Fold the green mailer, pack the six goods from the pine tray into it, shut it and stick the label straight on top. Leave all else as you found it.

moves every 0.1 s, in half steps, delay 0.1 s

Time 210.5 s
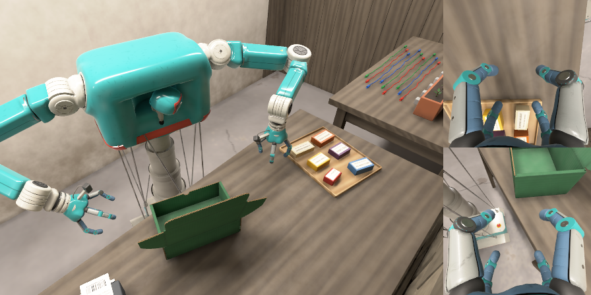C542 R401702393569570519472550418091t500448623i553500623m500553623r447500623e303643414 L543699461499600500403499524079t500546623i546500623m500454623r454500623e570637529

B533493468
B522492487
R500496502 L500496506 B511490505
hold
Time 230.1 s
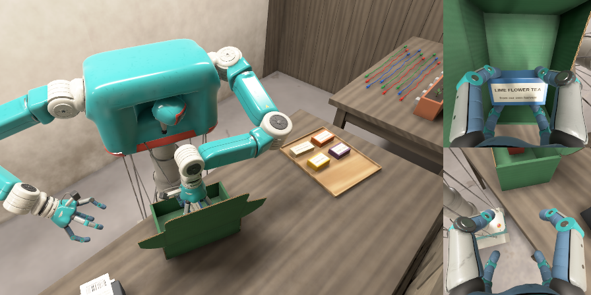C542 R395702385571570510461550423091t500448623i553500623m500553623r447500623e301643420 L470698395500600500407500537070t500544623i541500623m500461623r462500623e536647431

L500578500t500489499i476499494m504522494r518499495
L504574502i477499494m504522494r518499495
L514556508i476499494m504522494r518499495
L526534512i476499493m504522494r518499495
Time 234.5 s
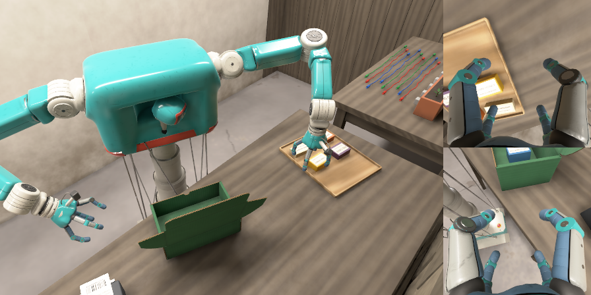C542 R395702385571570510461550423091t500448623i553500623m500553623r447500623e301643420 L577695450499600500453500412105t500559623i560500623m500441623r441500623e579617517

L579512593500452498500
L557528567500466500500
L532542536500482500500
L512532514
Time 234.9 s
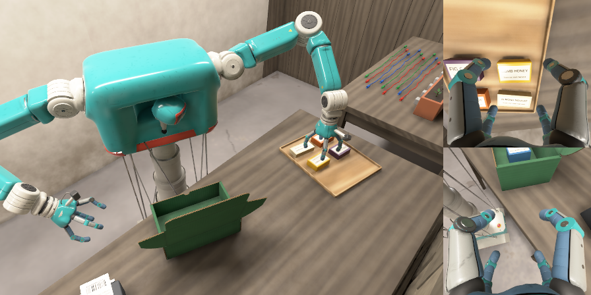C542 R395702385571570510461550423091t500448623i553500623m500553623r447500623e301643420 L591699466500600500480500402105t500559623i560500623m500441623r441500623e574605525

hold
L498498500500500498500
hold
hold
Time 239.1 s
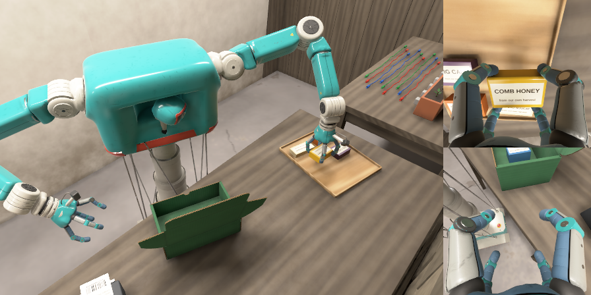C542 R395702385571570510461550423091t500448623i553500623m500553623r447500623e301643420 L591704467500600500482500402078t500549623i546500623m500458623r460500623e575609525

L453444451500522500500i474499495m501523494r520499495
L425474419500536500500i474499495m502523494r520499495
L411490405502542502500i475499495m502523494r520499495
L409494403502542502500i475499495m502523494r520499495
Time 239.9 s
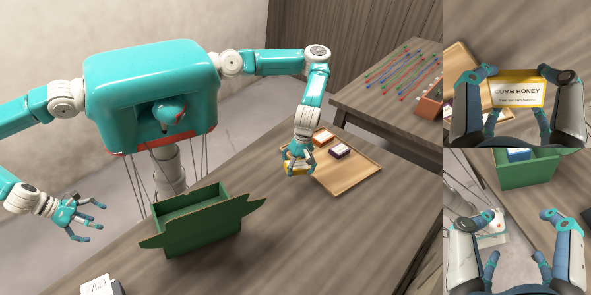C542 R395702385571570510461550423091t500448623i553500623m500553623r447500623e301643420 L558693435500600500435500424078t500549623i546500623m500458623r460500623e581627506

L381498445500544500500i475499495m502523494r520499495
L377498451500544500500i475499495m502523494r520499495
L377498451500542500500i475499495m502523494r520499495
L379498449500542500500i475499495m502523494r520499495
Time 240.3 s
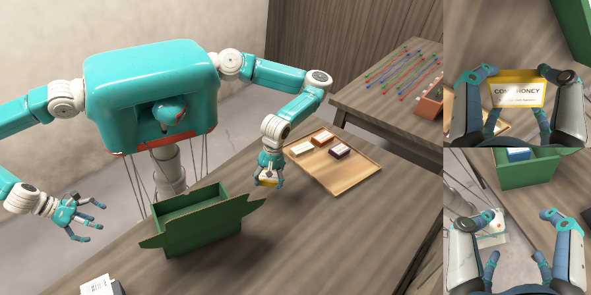C542 R395702385571570510461550423091t500448623i553500623m500553623r447500623e301643420 L534693424500600500415500447078t500549623i546500623m500458623r460500623e578640482

L379498447500544502500i475499495m503523494r520499495
L381498445500544502500i475499495m503523494r520499495
L381496445500542500500i475499495m503523494r520499495
L381496445498542500500i475499495m503523494r520499495
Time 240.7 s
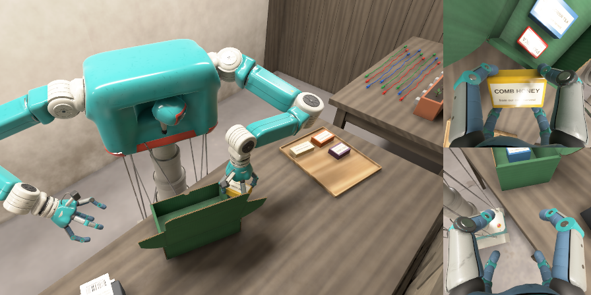C542 R395702385571570510461550423091t500448623i553500623m500553623r447500623e301643420 L505693411500600500402500481078t500549623i546500623m500458623r460500623e566647457

L379496445498544500500i475499495m503523494r520499495
L379496445498544502500i475499495m503523494r520499495
L381496445498542502500i475498495m503523494r520499495
L385500447498540500500i475498495m503523494r520498495
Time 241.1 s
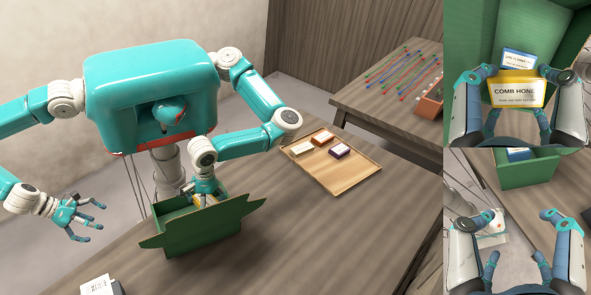C542 R395702385571570510461550423091t500448623i553500623m500553623r447500623e301643420 L478693399500600500401500514078t500549623i546500623m500458623r460500623e545647436

L405518455498534500500i475498495m503523494r520498495
L428542467500526502500i475498495m503523494r520498495
L464560484500514502500i475498495m504523494r520498495
L490570496i475498495m504523494r520498495
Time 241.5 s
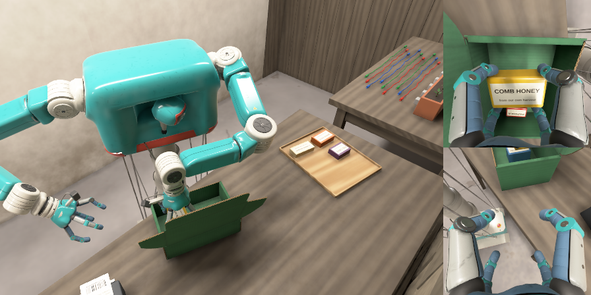C542 R395702385571570510461550423091t500448623i553500623m500553623r447500623e301643420 L459700390500600501407500537078t500549623i546500623m500458623r460500623e524646426

L502574502498500500500i475498495m504523494r520498495
L504568502i475498495m504523494r520498495
L502550502i475498495m504523494r520498495
L500534502t500490499i481499497m503518496r515499497
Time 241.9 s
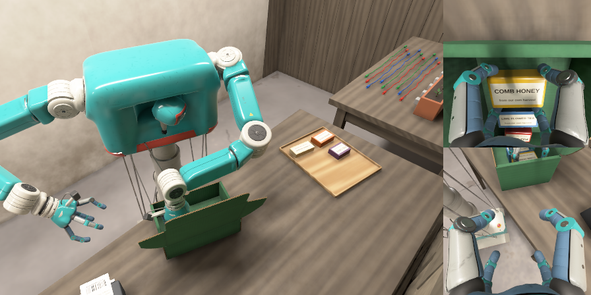C542 R395702385571570510461550423091t500448623i553500623m500553623r447500623e301643420 L459714390500600500407500538078t500549623i546500623m500458623r460500623e521653428

L500516502t500497500i493500500m501506500r505500500
Lt500501500i501500500m500499500r499500500
Lt500502500i502500500m500498500r498500500
Lt500503500i503500500m500497500r497500500
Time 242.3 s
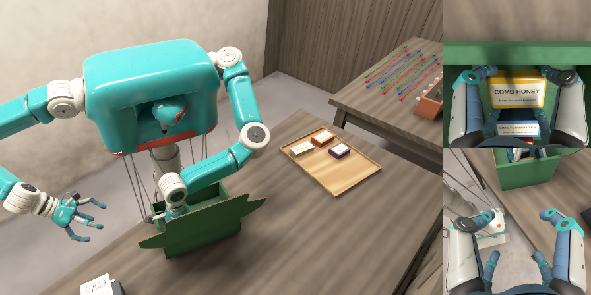C542 R395702385571570510461550423091t500448623i553500623m500553623r447500623e301643420 L458718390499600499407500538080t500550623i547500623m500457623r459500623e521655429

Lt500504500i504500500m500497500r496500500
Lt500505500i505500500m500491500r489500500
L500498500t500503500m500493500r491500500
Lt500499500i501500500
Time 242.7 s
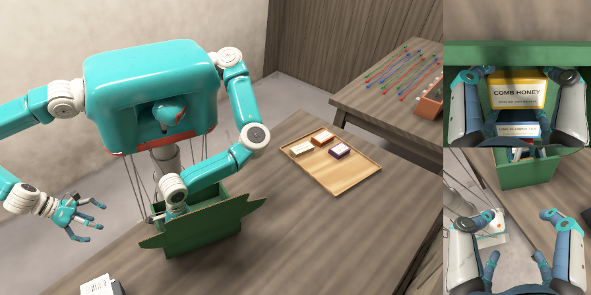C542 R395702385571570510461550423091t500448623i553500623m500553623r447500623e301643420 L459719390500600500407500537092t500555623i552500623m500450623r451500623e521656429

Lt500497500r498500500
hold
hold
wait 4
L500460502
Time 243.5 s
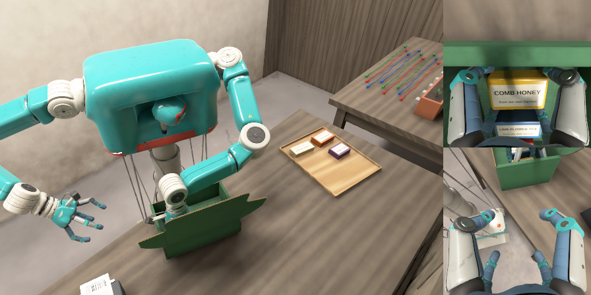C542 R395702385571570510461550423091t500448623i553500623m500553623r447500623e301643420 L459719390500600500407500537092t500553623i553500623m500447623r447500623e521656429

L500420502
L502406504e514462490
L512412512
L542426530502494500500
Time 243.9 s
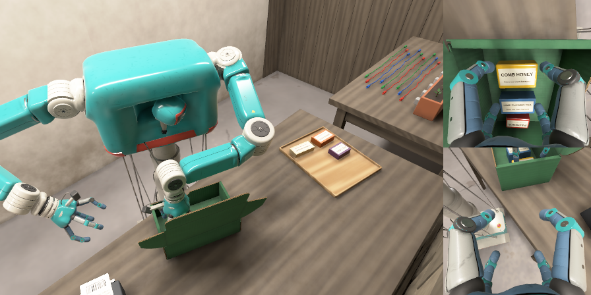C542 R395702385571570510461550423091t500448623i553500623m500553623r447500623e301643420 L459703390500600500407500537092t500553623i553500623m500447623r447500623e523650427

L573442547502486500500
L601466555500474500500
L615488557500464500500e605508563
L621498557502460500500e605510577
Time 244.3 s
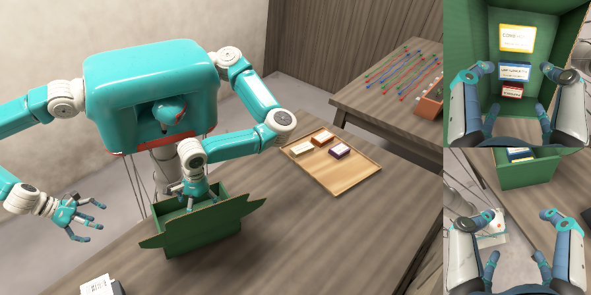C542 R395702385571570510461550423091t500448623i553500623m500553623r447500623e301643420 L474693398500600499404500527092t500553623i553500623m500447623r447500623e539645432

L621498555502460500500e597504585
L619496555502460500500
L619496555502460498500
L621496555500458498500
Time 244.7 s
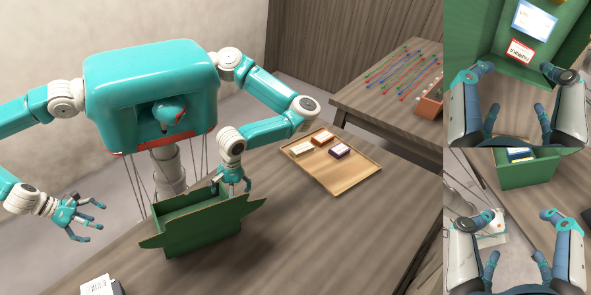C542 R395702385571570510461550423091t500448623i553500623m500553623r447500623e301643420 L504693412499600500400499493092t500553623i553500623m500447623r447500623e562646451

L619496555500458500500
L619496559500460500500
L617496565500460500500
L613496569502460500500
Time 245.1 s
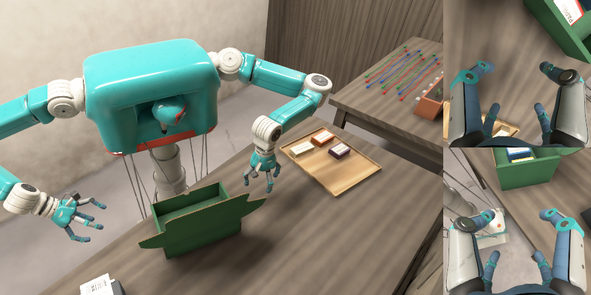C542 R395702385571570510461550423091t500448623i553500623m500553623r447500623e301643420 L528693422500600499406499466092t500553623i553500623m500447623r447500623e577640477

L611496573500458498500
L607498579500458498500
L599500587500458500500
L585502599500458500500
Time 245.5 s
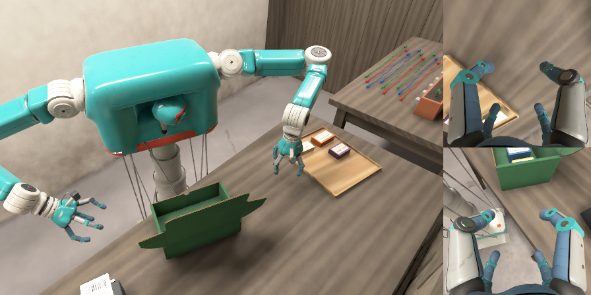C542 R395702385571570510461550423091t500448623i553500623m500553623r447500623e301643420 L555693440500600500424500435092t500553623i553500623m500447623r447500623e581628504

L571506611500458498500
L561508619500460498500
L553510621500460498500
L551512623500460498500
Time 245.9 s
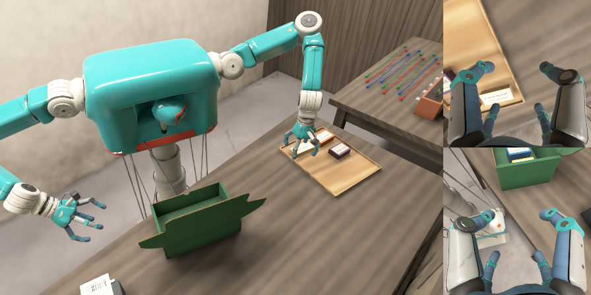C542 R395702385571570510461550423091t500448623i553500623m500553623r447500623e301643420 L570696465500600500448500415092t500553623i553500623m500447623r447500623e574605525

L547514617498462498500
L535530582498472500500
L519542546500484500500
L508532520
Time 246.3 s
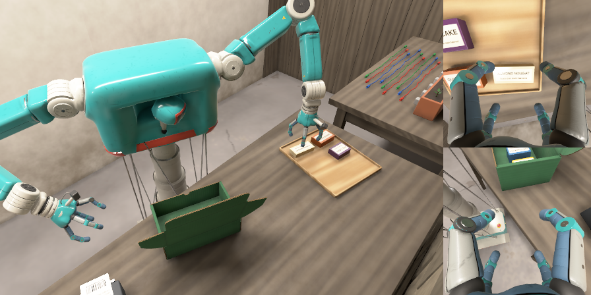C542 R395702385571570510461550423091t500448623i553500623m500553623r447500623e301643420 L578700485500600499469499405092t500553623i553500623m500447623r447500623e565589529

hold
hold
hold
hold
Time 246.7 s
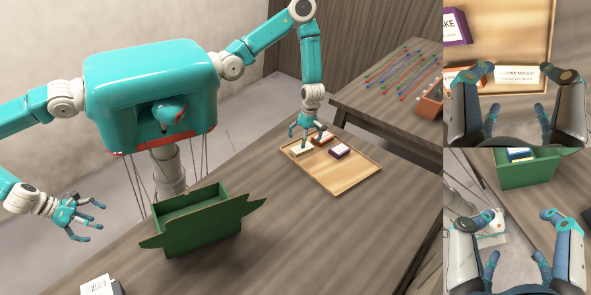C542 R395702385571570510461550423091t500448623i553500623m500553623r447500623e301643420 L578704488500600500471500404092t500553623i553500623m500447623r447500623e566591529

hold
L498526500
L498552502
L500556504500502500500
L500548504
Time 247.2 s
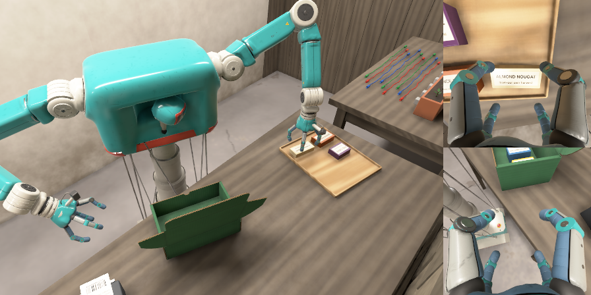C542 R395702385571570510461550423091t500448623i553500623m500553623r447500623e301643420 L578710487500600500471500404092t500553623i553500623m500447623r447500623e569596528

L498540502
L500532502
L500518502
L500504500
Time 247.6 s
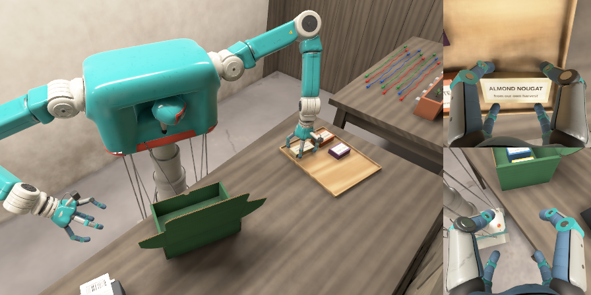C542 R395702385571570510461550423091t500448623i553500623m500553623r447500623e301643420 L578719488500600500470500404092t500553623i553500623m500447623r447500623e573605528

hold
L500500500500500500500t500491500i492500500m500509500r508500500
Lt500488500i488500500m500512500r512500500
L500498500t500489500i488500500m500512500r512500500
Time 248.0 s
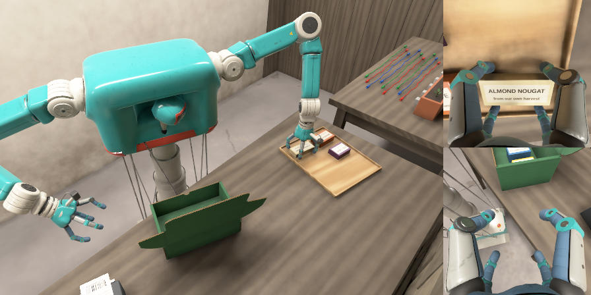C542 R395702385571570510461550423091t500448623i553500623m500553623r447500623e301643420 L578720488500600500470500404089t500551623i552500623m500449623r448500623e573605528

Li488500500m500512500r512500500
Lt500509500i495500500m500505500r510500500
Li499500500m500505500r505500500
Lt500504500m500501500r500500501
